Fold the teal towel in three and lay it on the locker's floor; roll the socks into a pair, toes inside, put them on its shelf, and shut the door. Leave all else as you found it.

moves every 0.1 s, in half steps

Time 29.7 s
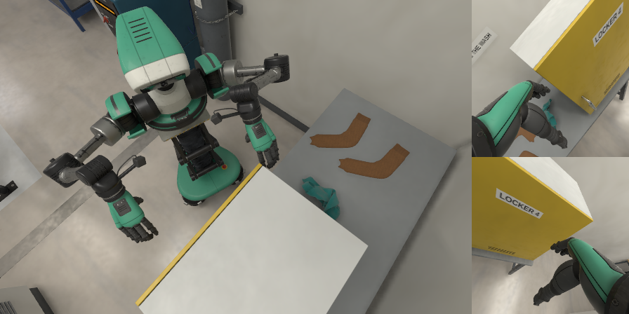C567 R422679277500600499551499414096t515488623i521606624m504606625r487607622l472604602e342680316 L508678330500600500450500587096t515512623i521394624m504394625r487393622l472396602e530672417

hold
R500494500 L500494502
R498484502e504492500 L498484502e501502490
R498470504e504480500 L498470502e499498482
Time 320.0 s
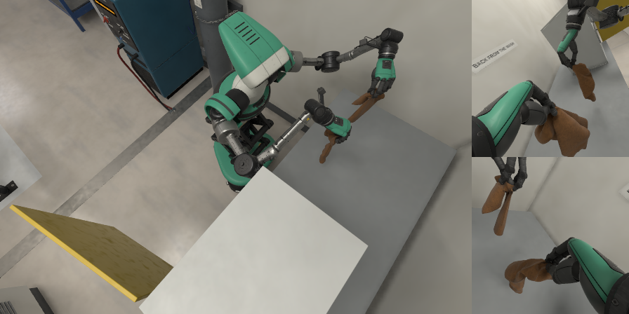C567 R595717368517599497597483481000t516550620i523558627m505555626r487548621l473549609e502716332 L634707414493594466518534592000t511440616i520460619m503436628r488450622l473448609e613736489

hold
hold
hold
hold
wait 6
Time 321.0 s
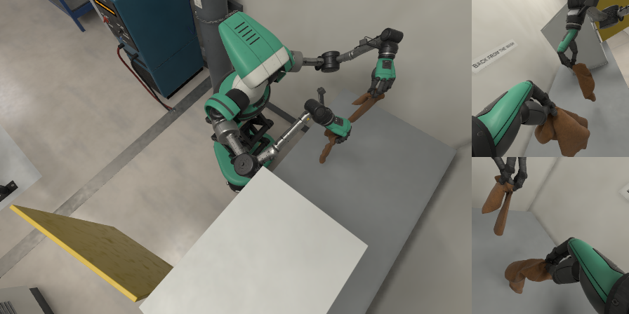C567 R595717368517599497597483481000t516550620i523559627m505555626r487548621l473549609e502716332 L634707414493594466518534592000t511440616i520460619m503436628r488450622l473448609e613736489

hold
hold
hold
hold
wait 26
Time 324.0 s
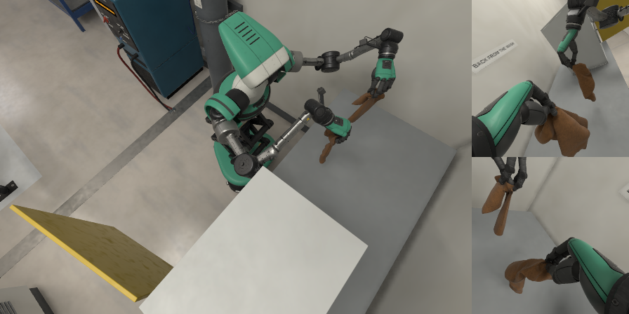C567 R595717368517599497597483481000t516550620i523559627m505555626r487548621l473549609e502716332 L634707414493594466518534592000t511440616i520460619m503436628r488450622l473448609e613736489

hold
hold
hold
hold
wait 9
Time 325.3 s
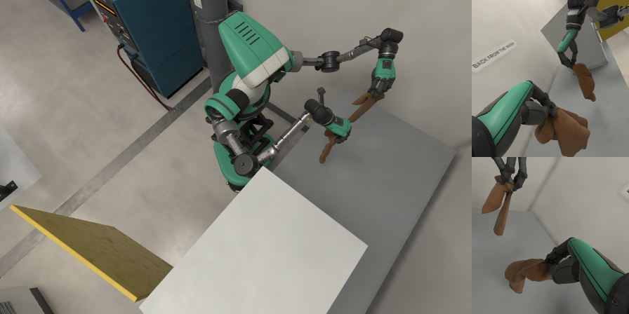C567 R595717368517599497597483481000t516550620i523559627m505555626r487548621l473549609e502716332 L634707414493594466518534592000t511440616i520460619m503436628r488450622l473448609e613736489

hold
hold
hold
hold
R490498495 L500508506502506500500
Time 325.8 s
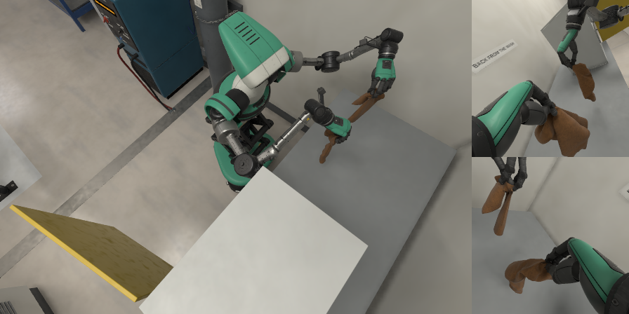C567 R595717368517599497597483481000t516550620i523559627m505555626r487548621l473549609e502716332 L634707414493594466518534592000t511440616i520460619m503436628r488450622l473448609e613736489

R477496486e473498488 L503520514504510498500
R456492473 L504538526508520497500
R441490465500498500500 L507550534510526495500
R428490458 L507562542512532495500e496504528
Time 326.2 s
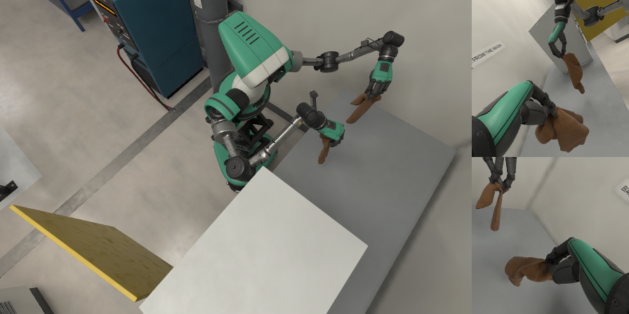C567 R585715363517598497597483481000t516550620i523559627m505555626r487548621l473549609e494716329 L636715420491596473533529590000t511440616i520460619m503436628r488450622l473448609e612738491

R424488456500498500500 L508566544514534495500e495494543
R422486454500498500500 L510570545514536495500e494488545
R422486454 L507572542514536495500e495488535
R420486454500498500500 L507576532511536493500e494490529
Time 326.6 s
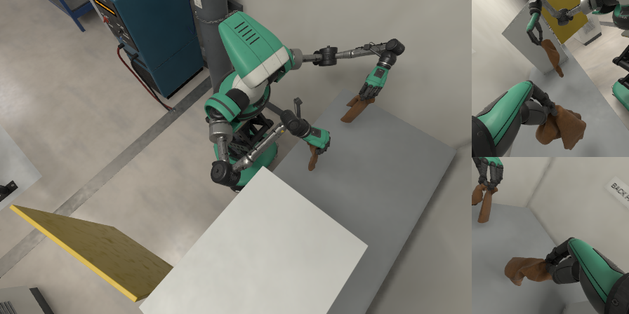C567 R570713353518598497597482482000t516550620i523559627m505555626r487548621l473549609e478718325 L637730429489598484555519581000t512440615i520460619m503436628r488450622l473448609e611736499

R422488454 L504582522511536493500e497500514
R426488456 L501586510511536491500e498504504
R433490459502498502500 L498590500511534491500e500506498
R449492468 L495584490509532491500
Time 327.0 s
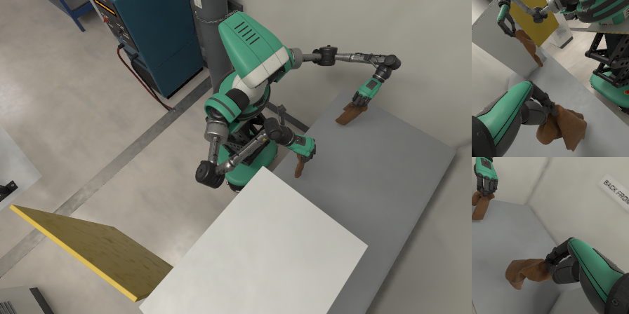C567 R555711345518598497597482484000t516550620i523559627m505555626r487548621l473549609e462720325 L637748431493600494575510566000t512440615i520460619m503436628r488450622l473448609e611737501

R466494479 L492576479507528491500
R483496491 L485562459507520491500
L479550441505512494500
L474540428504508494500
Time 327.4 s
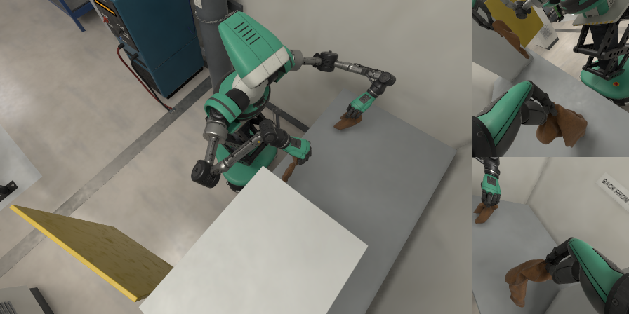C567 R552710343517598497597482484000t516550620i523559627m505555626r487548621l473549609e458720326 L634760422497600499583503556000t512440615i520460619m503436628r488450622l473448609e611741495

L472538422504506494500
L472542424
L474548428
L477554434500500498500
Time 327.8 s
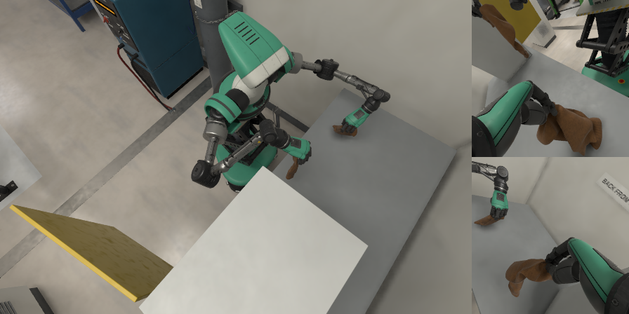C567 R552710343517598498597483484000t516550620i523559627m505555626r487548621l473549609e458720326 L629769406499600500584500554000t512440615i520460619m503436628r488450622l473448609e611745485

L477558438e495516464
L479556443
L482554449
L484550455
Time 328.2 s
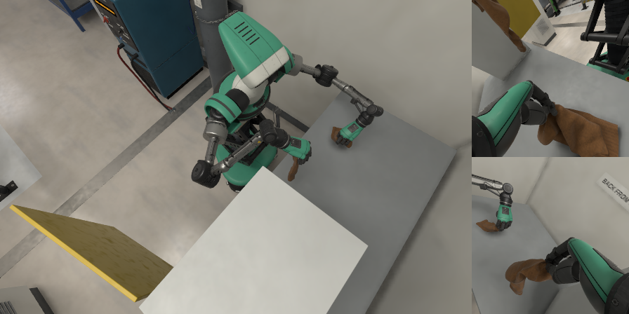C567 R552710343517598497597483484000t516550620i523559627m505555626r487548621l473549609e458720326 L625779396500600501584500554000t512440615i520460619m503436628r488450622l473448609e610748477

L485550459
L485546463
L487540467
L490530475
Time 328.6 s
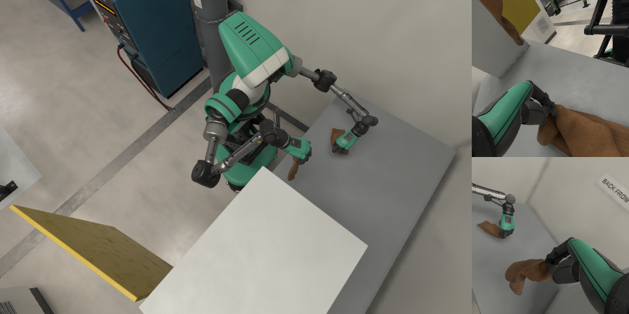C567 R552710343517598497597483484000t516550620i523559627m505555626r487548621l473549609e458720326 L622790388500600501584500554000t512440615i520460619m503436628r488450622l473448609e608751471

L493520483
L497510492
hold
L500500500
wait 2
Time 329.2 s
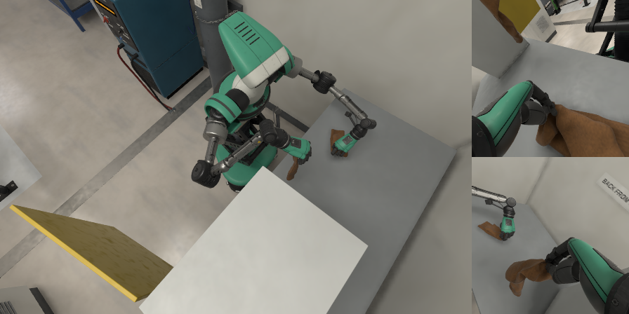C567 R552710343517598498597483484000t516550620i523559627m505555626r487548621l473549609e458720326 L622792386500600500584500554000t512440615i520460619m503436628r488450622l473448609e607752469

hold
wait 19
Lt508482487
Lt507487491i500503498m502519491r500498500l499499500
Lt505504502i501493503m501512495r500494500l499495500
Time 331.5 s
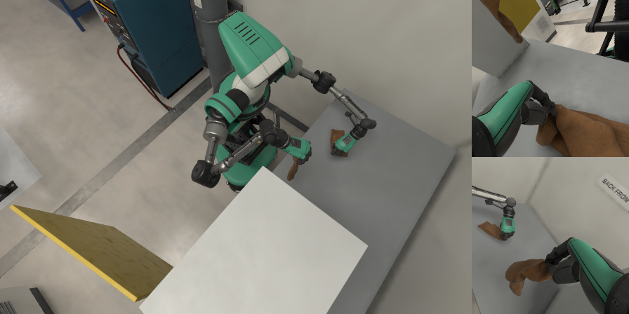C567 R552710343517598498597483484000t516550620i523559627m505555626r487548621l473549609e458720326 L622792386500600500584500554000t512440615i520460619m503436628r488450622l473448609e607752469

Lt503521508i501485506m501506497r500492500l499492500
Lt502526509i501483506m501505497r500492500
Lt504529510i501485505l501495500
Lt505528508m501504497
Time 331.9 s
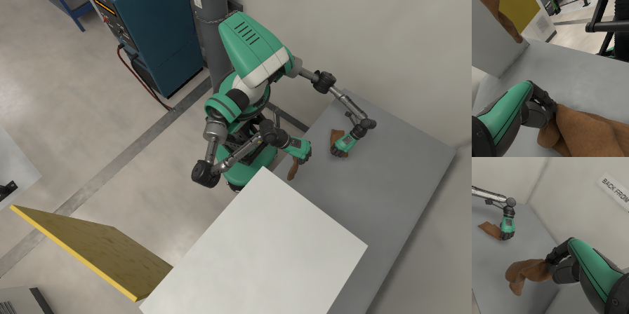C567 R552710343517598498597483484000t516550620i523559627m505555626r487548621l473549609e458720326 L622792386500600500584500554000t512458622i522447624m504440626r488441622l472440609e607752469

Lt504515503i499493501
Lt500499500m500501500
Lt499498499i499495500m500496501r500496500l500496500
L500498500t499498499
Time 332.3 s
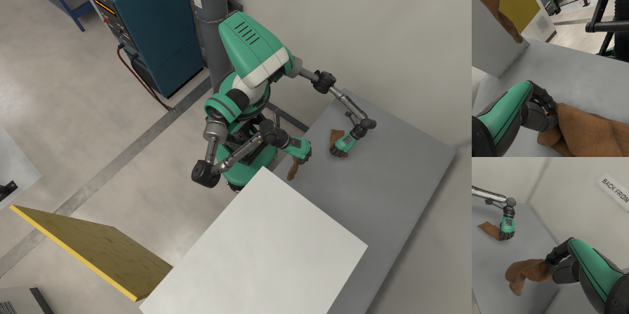C567 R552710343517598498597483484000t516550620i523559627m505555626r487548621l473549609e458720326 L622792386500600500584500554014t516470625i521440625m504441625r488439622l473438609e607752469

Lt499500499m500496500
Li500499500m500499500
Lt500503500i500496500m500496500r500496500l500496500
Lm500496500
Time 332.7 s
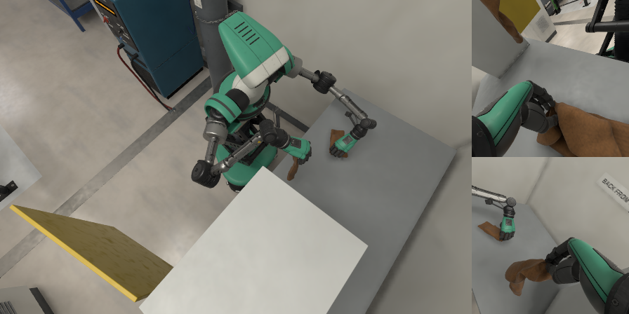C567 R552710343517598498597483484000t516550620i523559627m505555626r487548621l473549609e458720326 L622792386500600500584500554018t515470624i521436625m504437625r488436622l473434609e607752469

L500498500t500503500
Lt500501500i500499500m500499500r500500499
L500496502t500504500i500496500m500496500r500497500l500496500
L500494502t500501500i500499500m500499500r500499500l500499500
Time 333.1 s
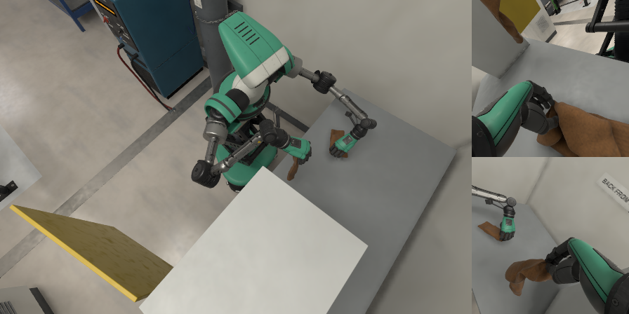C567 R552710343517598498597483484000t516550620i523559627m505555626r487548621l473549609e458720326 L622791386500600500584500554025t515473624i521433625m504433625r488433621l473430609e607752469

L500484502t500506500i500494500m500494500r500494500l500495500
L500474502t500501500i500499500m500499500r500499500l500499500
L507462509500498500500t500506500i500494500m500494500r500494500l500494500
L515458517500496500500t500501500i500499500m500499500r500499500l500499500
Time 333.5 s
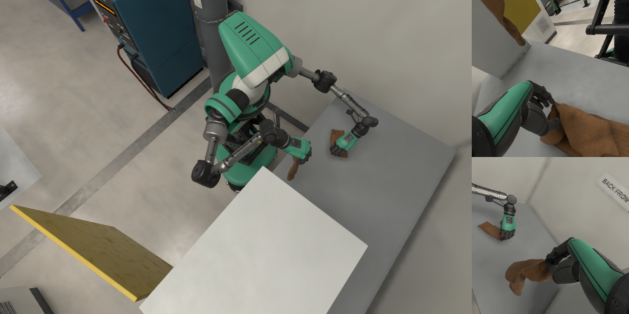C567 R552710343517598498597483484000t516550620i523559627m505555626r487548621l473549609e458720326 L622787387500600500584500554033t515477624i521429625m504429625r488428622l473426609e608751470

L531462534498490502500t500506500i500495500m500495500r500495500l500495500
L548474550498484502500
L563490565498480502500e510488553
L568504571498482502500
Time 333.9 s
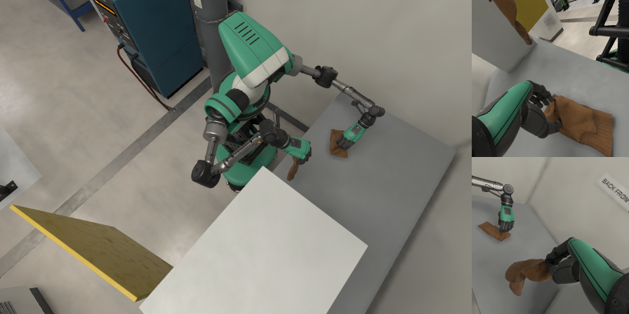C567 R552710343517598498597483484000t516550620i523559627m505555626r487548621l473549609e458720326 L631781396499600499578501562043t515482624i521424625m504424625r488424622l473422609e610748477

L559520563500488500500
L544536549500494500500
L526544528
L513546515
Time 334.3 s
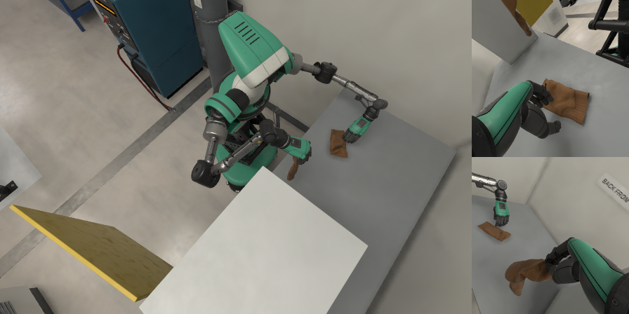C567 R552710343517598498597483484000t516550620i523559627m505555626r487548621l473549609e458720326 L640786406499600498574502567044t515483624i521424625m504424625r488424622l473421609e610749483

L504538504
L500528500
L498516500
hold
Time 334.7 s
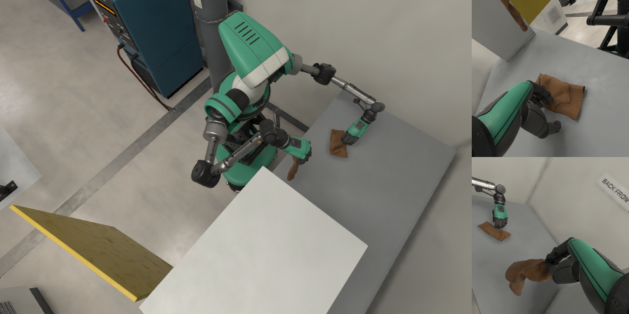C567 R552710343517598498597483484000t516550620i523559627m505555626r487548621l473549609e458720326 L641794406498600498574502567044t515483624i521424625m504424625r488424622l473421609e609751483

hold
hold
hold
hold
hold
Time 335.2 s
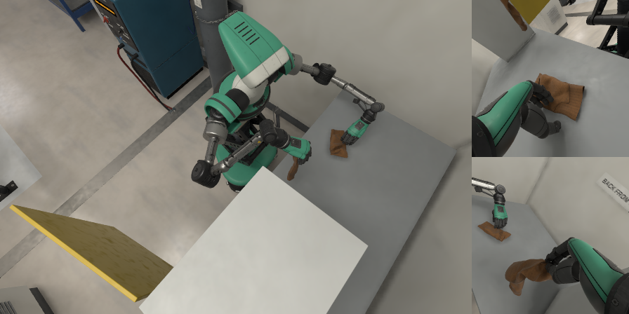C567 R552710343517598498597483484000t516550620i523559627m505555626r487548621l473549609e458720326 L641794406499600498574502567044t515483624i521424625m504424625r488424622l473421609e609751483

hold
hold
hold
hold
hold
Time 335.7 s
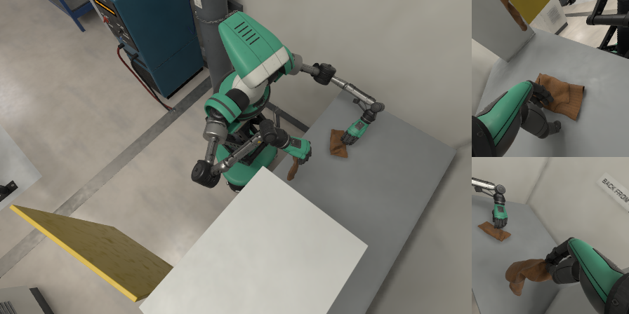C567 R552710343517598498597483484000t516550620i523559627m505555626r487548621l473549609e458720326 L641794406499600498574502567044t515483624i521424625m504424625r488424622l473421609e609751483

hold
hold
hold
hold
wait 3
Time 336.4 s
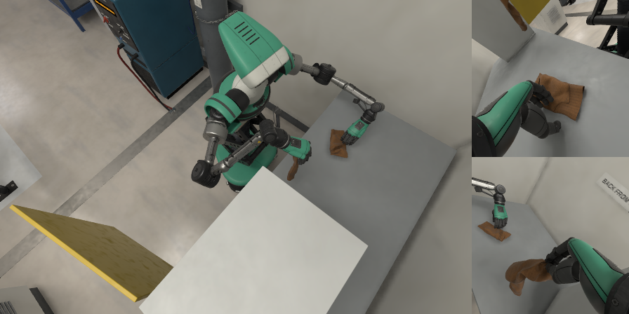C567 R552710343517598498597483484000t516550620i523559627m505555626r487548621l473549609e458720326 L641794406499600498574502567044t515483624i521424625m504424625r488424622l473421609e609751483

hold
hold
hold
hold
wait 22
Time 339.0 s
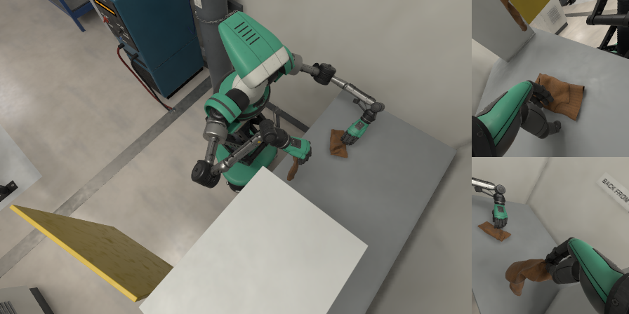C567 R552710343517598498597483484000t516550620i523559627m505555626r487548621l473549609e458720326 L641794406499600498574502567044t515483624i521424625m504424625r488424622l473421609e609751483

hold
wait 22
L498494500
L492488501
L482482501500496500500
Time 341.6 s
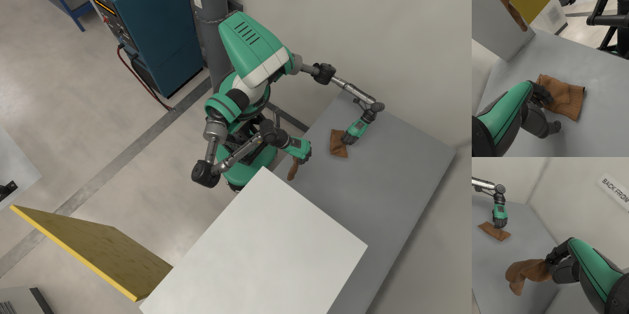C567 R552710343517598498597483484000t516550620i523559627m505555626r487548621l473549609e458720326 L641793406499600498574502567044t515483624i521424625m504424625r488424622l473421609e609751484

L470482500500492500500
L458488501500488500500
L454496502502486500500
L460506501502488502500
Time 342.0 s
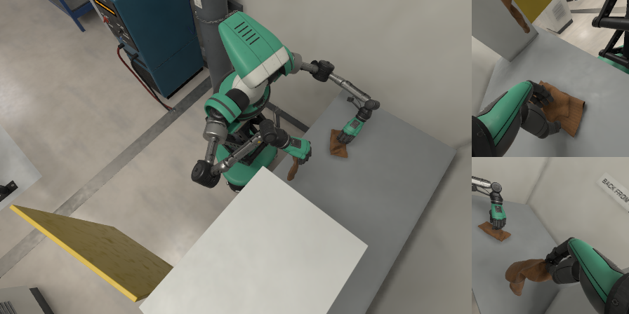C567 R552710343517598498597483484000t516550620i523559627m505555626r487548621l473549609e458720326 L633791407499600499569501572044t515483624i521424625m504424625r488424622l473421609e608753491

L470514500500490502500
L484516501
L494514500
L500508500
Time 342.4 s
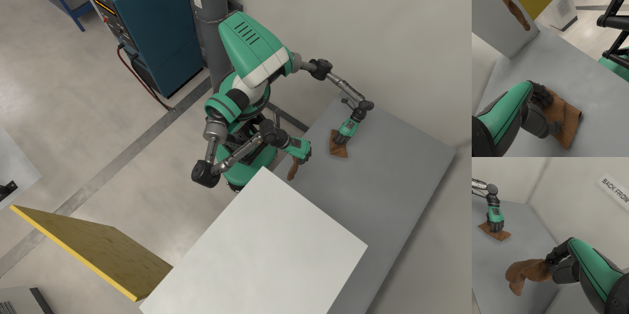C567 R552710343517598498597483484000t516550620i523559627m505555626r487548621l473549609e458720326 L629793407499600499566502575044t515483624i521424625m504424625r488424622l473421609e607754494

hold
hold
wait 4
L500502500
hold
